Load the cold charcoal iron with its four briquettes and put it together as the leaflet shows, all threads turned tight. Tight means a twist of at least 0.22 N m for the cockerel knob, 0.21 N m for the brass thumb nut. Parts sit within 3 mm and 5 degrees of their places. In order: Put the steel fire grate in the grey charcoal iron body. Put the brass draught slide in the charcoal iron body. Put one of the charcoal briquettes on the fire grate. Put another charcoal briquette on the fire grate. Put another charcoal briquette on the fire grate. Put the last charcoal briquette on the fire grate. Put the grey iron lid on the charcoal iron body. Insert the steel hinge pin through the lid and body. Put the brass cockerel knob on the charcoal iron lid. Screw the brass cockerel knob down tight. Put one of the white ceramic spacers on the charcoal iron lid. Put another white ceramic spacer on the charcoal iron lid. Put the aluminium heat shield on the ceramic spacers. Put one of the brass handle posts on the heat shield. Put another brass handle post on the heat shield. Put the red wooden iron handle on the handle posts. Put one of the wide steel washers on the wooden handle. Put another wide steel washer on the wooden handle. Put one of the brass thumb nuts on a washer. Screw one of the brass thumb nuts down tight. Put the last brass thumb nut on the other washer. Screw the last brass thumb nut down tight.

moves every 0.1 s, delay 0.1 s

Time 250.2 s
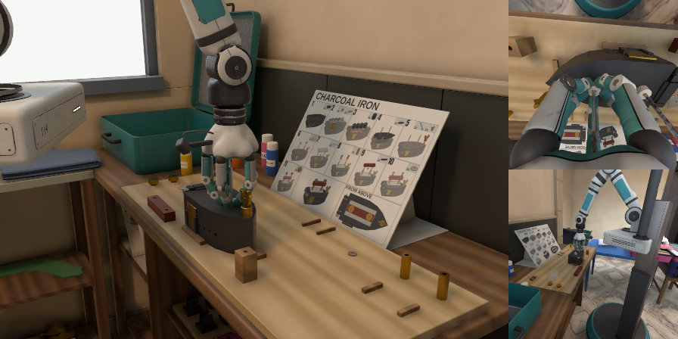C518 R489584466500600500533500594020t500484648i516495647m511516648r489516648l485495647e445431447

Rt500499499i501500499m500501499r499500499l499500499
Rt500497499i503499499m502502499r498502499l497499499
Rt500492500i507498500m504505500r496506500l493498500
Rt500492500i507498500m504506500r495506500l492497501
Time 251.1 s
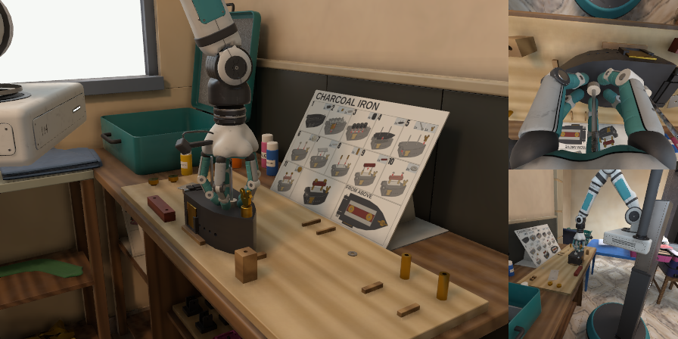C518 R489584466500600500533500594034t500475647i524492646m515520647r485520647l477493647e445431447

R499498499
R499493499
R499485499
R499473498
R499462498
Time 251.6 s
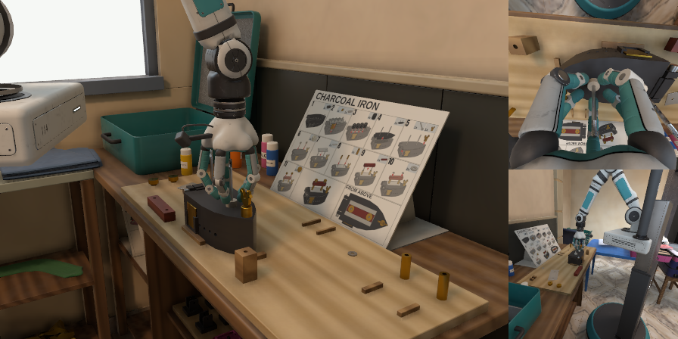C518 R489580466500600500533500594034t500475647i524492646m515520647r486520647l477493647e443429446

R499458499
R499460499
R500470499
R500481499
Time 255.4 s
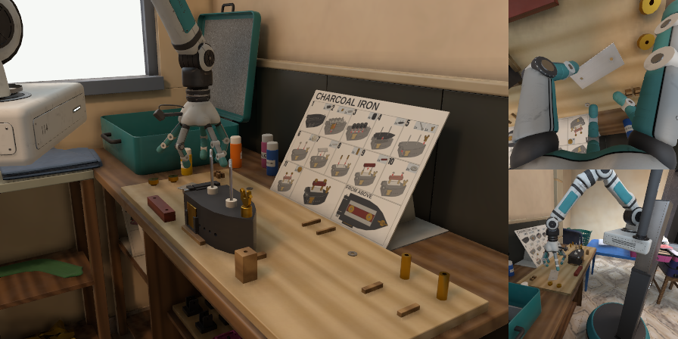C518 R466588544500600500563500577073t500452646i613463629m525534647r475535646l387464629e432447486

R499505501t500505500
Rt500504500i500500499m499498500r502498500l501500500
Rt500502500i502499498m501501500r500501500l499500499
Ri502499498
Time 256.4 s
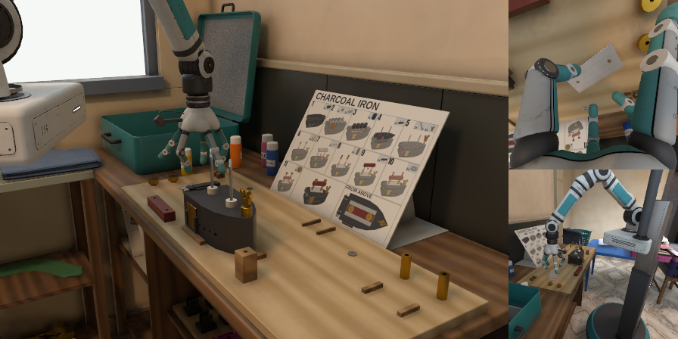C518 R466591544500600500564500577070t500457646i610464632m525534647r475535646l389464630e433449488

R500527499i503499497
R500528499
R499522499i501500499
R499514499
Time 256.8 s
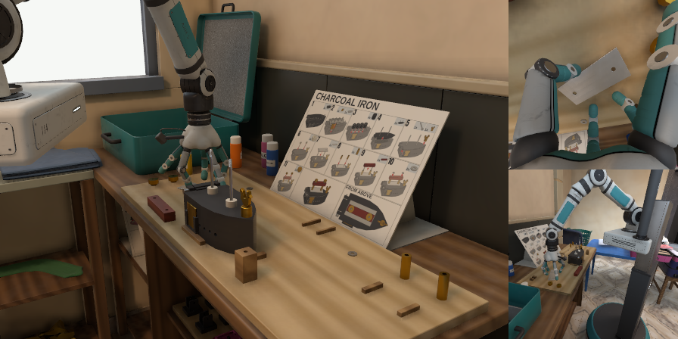C518 R466602544500600500564501577070t500457646i613463629m525534647r475535646l389464630e436457492

R499506499
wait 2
Rt500501500m499499500r501499500l499500499
Rt500504500m497497500r502497500
hold
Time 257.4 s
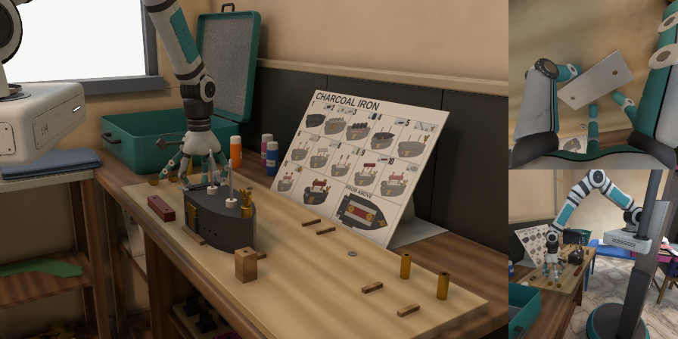C518 R467604544500600500564500577068t500458646i613464629m525534646r475534646l389464631e436458493

Rt500504500m497497500r502497500
Rt500504500m498497500r502497500
Rt500504500m498497500r502497500
Rt500504500m498497500r502497500
Rt500504500m498497500r502497500
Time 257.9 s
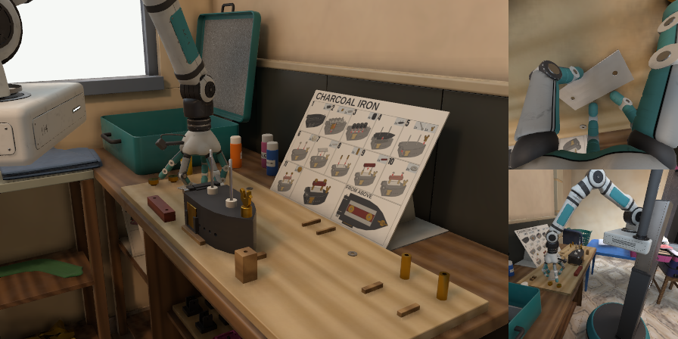C518 R466604544500600500564500577059t500463646i613464629m522530646r478530646l390464632e436458493

Rt500504500m498497500r502497500
Rt500504500m498497500r502497500
Rt500499500m498497500r502497500
Rm498496500r503497500
Rt500503499m499498499r501499499
Rt500510497i496501503m496495498r504495498l500500499
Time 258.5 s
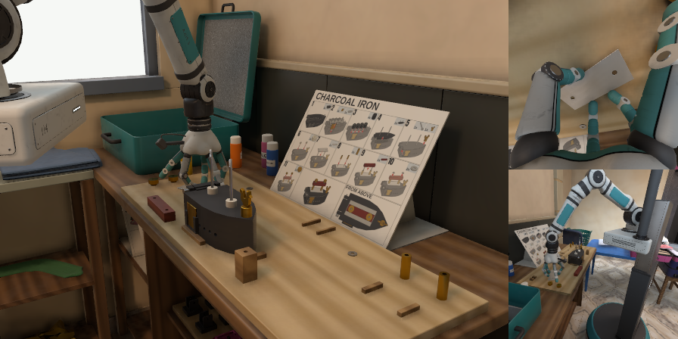C518 R467604545500600500564500577053t500464646i613464629m520527647r480527646l390464632e436458493

Rt500516495i494502505m493491496r506491496l503501502
Rt500514494i494502505m492489495r507490495l505502504
Ri494502505l505502504
Ri494502505l503501502
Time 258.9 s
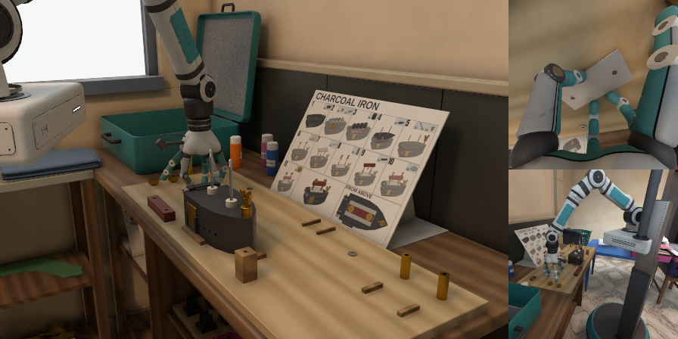C518 R466604544500600500564500577048t500469645i607465634m518528646r482528646l397467638e436458493

Ri494502504l501500501
Ri494502504
Ri493502504
R499500498i493502504l499500499
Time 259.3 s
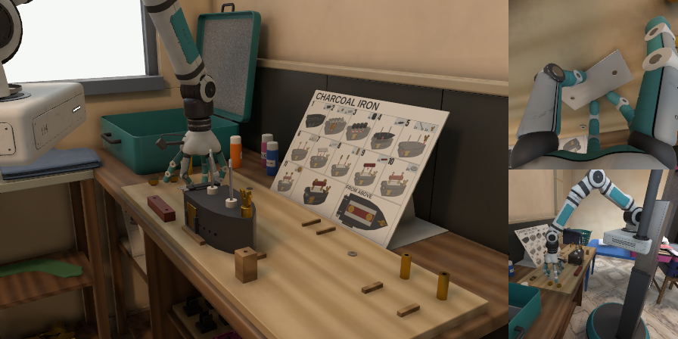C518 R466604544500600500564500577048t500469645i599468640m518528646r483528645l401468640e436458493

R499497498i493502504
R499492498
R499483499i495502503
R500475497500501500500
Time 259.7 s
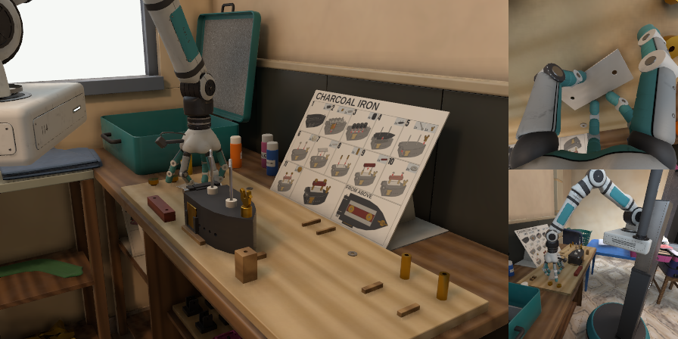C518 R466600544500600500564500577047t500469645i592470644m516527646r483528645l404469643e435456491

R503465489500502500500
R507456479500504500500
R510451472500505500500
R512451468500506500500
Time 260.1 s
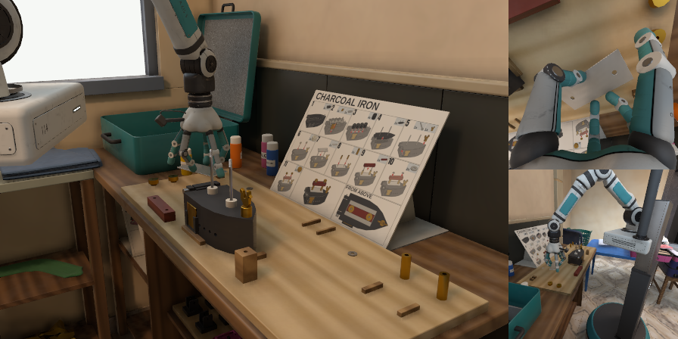C518 R469583536500600501568500574047t500469645i589471645m516527646r484527645l404469643e433442481

R512451466500508500500
R512451465499508500500
R513454463499508500500
R515459459499509500500
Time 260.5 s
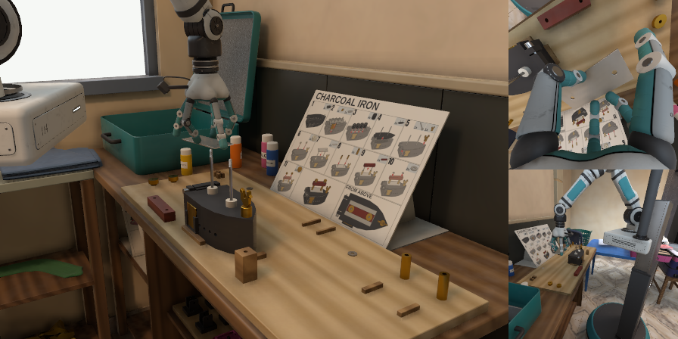C518 R475562521500600501576499565047t500469645i589471645m516527646r484527645l404469643e428428464

R517469453499509500500
R519478447499508500500
R520483445499507500500
R520485445499507500500
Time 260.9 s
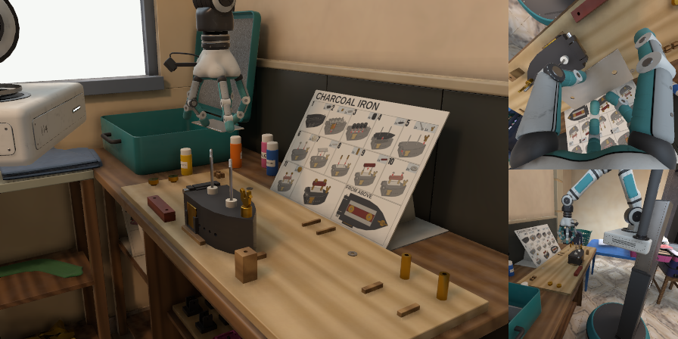C518 R484551499500600501583500555047t500469645i589471645m516527646r484527645l404469643e424421449

R518487451500506500500
R515489459500504500500
R510492471499502500500
R506495482499501500500
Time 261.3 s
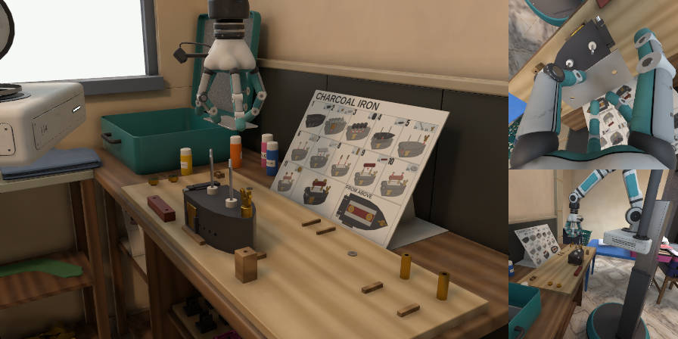C518 R490546482500600501587500550047t500469645i589471645m516527646r484527645l404469643e422419441

R502497492
R500498497
hold
hold
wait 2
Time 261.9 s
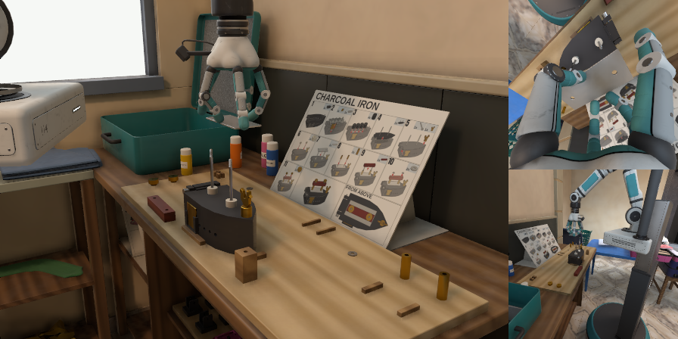C518 R491546480500600500587500549047t500469645i589471645m516527646r484527645l404469643e422419441

hold
R495507497
R491515494
R488520492
R487522492500501499500
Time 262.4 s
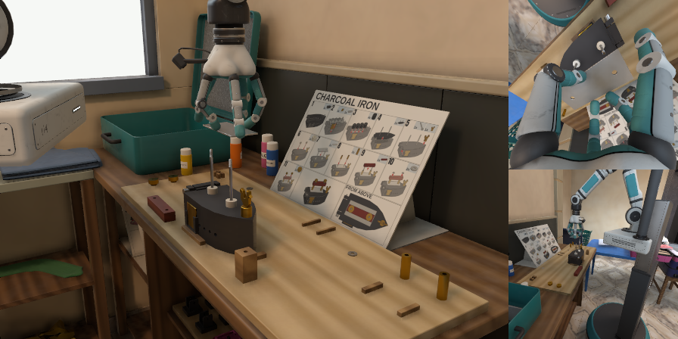C518 R488552478500600500587500549047t500469645i589471645m516527646r484527645l404469643e423419441

R489522493
R492518495501500499500
R496513497
R498509498
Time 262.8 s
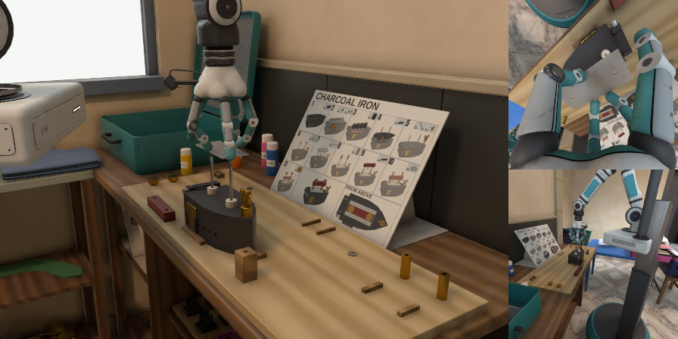C518 R485560476501600501587499549047t500469645i589471645m516527646r484527645l404469643e426421443

R499504499
hold
R499499499
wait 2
R499502499
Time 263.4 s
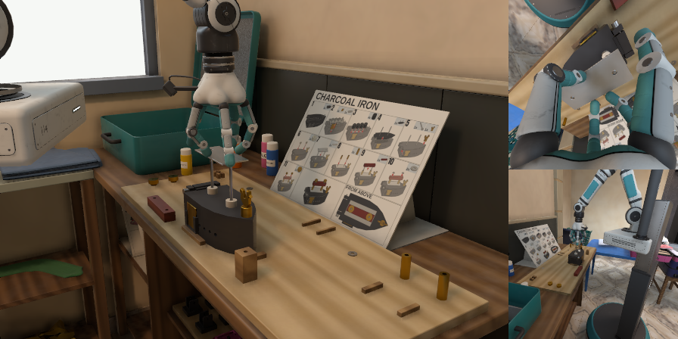C518 R485562476501600501587499549047t500469645i589471645m516527646r484527645l404469643e427421443

R499507499
R499515499
R500521499
R500524499
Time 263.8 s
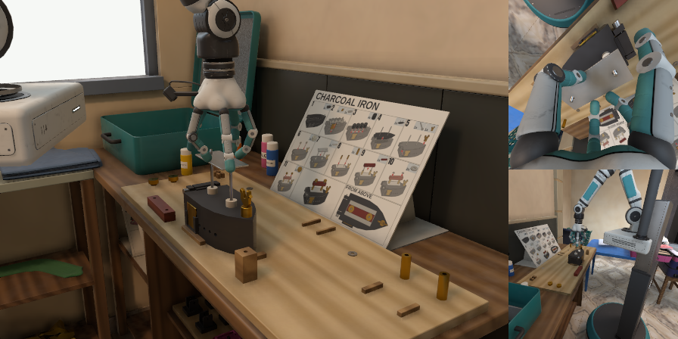C518 R485567476501600501587499549047t500469645i589471645m516527646r484527645l404469643e432423446

R499525499
R499523499
R499520499
R499514499
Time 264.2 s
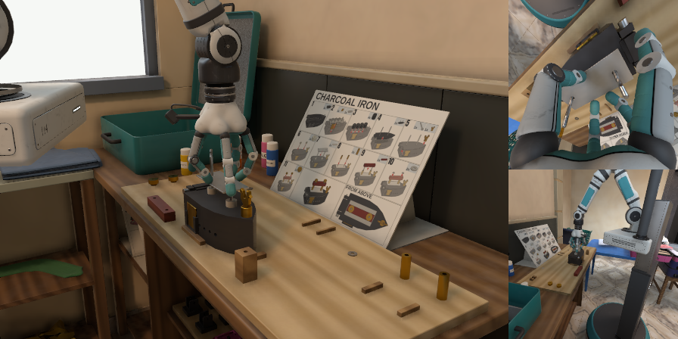C518 R485577476501600501587499549047t500469645i589471645m516527646r484527645l404469643e438427449

R499508499
hold
hold
hold
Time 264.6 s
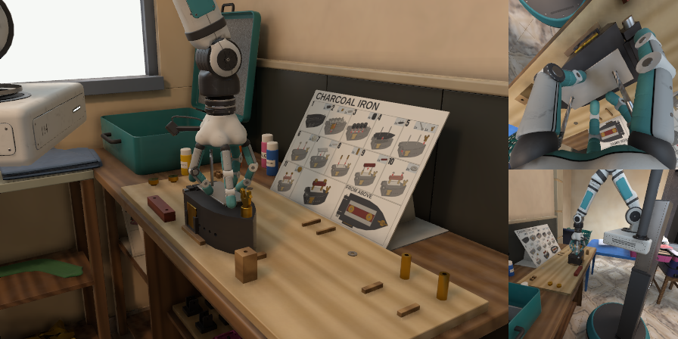C518 R485581476501600501587499549047t500469645i589471645m516527645r484527645l404469643e441430451

Rt500511496i502499499m498491497r502492498l495498496
Rt500502499i511496494m502498499r498498500l493497495
Rt500492501i513496492m508505501r493505501l488496491
Rt500489501i516495489m509508501r491508501l488496491
Rt500489501i514495490m508508501
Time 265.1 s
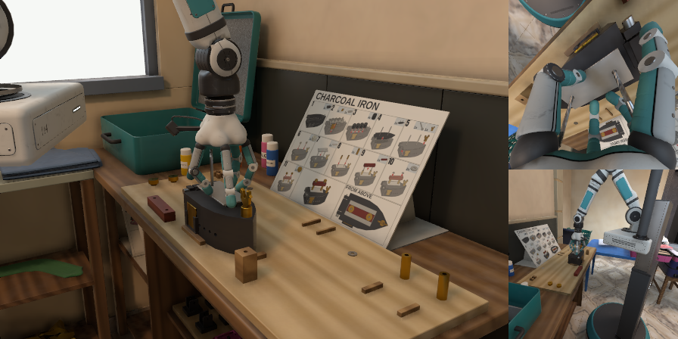C518 R485581476501600501587499549054t500465646i600468639m520529646r480529646l399467639e441430451

Ri511496491m504505501
Rt500498500i506498495l496499497
Rl496499496
Rl496499496
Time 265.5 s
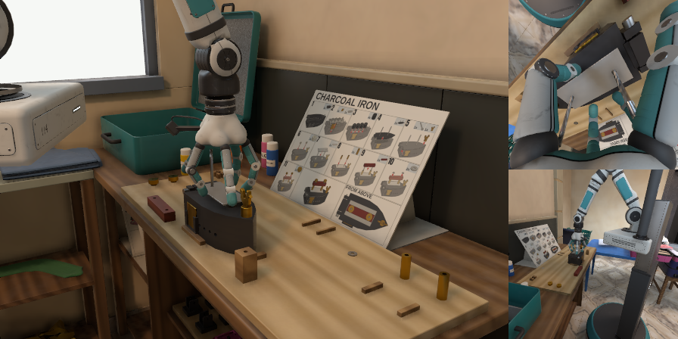C518 R485581476501600501587499549070t500457646i613463629m525535647r475535646l392465633e441430451

Rl496499496
R499496499
R499492499
R499489499
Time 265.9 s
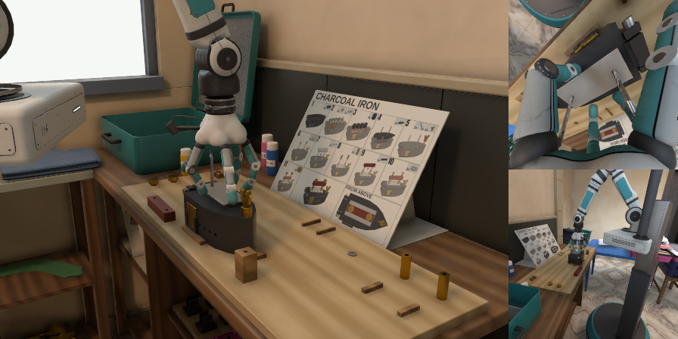C518 R485581476501600501587499549070t500457646i613463629m526535647r475535646l388464629e440429451

R499488499
R499491499
hold
R500498499
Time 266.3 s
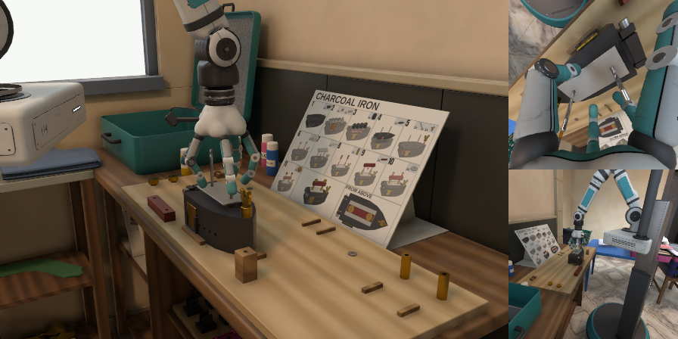C518 R485577476501600501587499549071t500457646i613463629m526535647r475535646l387464629e437427449

hold
hold
R499490499t500503500m497497499r501498500
R499479499t500507500m495494499r503495500
